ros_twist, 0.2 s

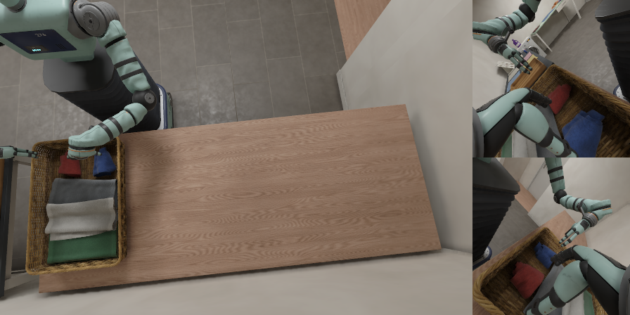R 464 -170 201, 0 4 -100, 1 100 4, 81, tips 12 -9 103, 18 86 105, 3 88 105. L 477 68 173, 0 5 -100, 1 100 5, 81, tips 13 11 103, 18 -87 105, 3 -90 105. Base. Camera 742 667 1186, -20 0 -98, 8 100 -1

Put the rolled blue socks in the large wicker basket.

right_twist: {linear: {x: 0.000, y: 0.002, z: 0.000}, angular: {x: 0.00, y: 0.00, z: 0.00}}
right_gripper: {position: 0.081}
right_thumb: {thumb_x: 0.000, thumb_y: 0.000, thumb_z: 0.000}
right_index: {index_x: 0.000, index_y: 0.000, index_z: 0.000}
right_middle: {middle_x: 0.000, middle_y: 0.000, middle_z: 0.000}
left_twist: {linear: {x: -0.007, y: 0.071, z: 0.104}, angular: {x: -0.15, y: 0.00, z: 0.01}}
left_gripper: {position: 0.081}
left_thumb: {thumb_x: 0.000, thumb_y: 0.000, thumb_z: 0.000}
left_index: {index_x: 0.000, index_y: 0.000, index_z: 0.000}
left_middle: {middle_x: 0.000, middle_y: 0.000, middle_z: 0.000}
cmd_vel: {linear: {x: 0.000, y: 0.000}, angular: {z: 0.00}}
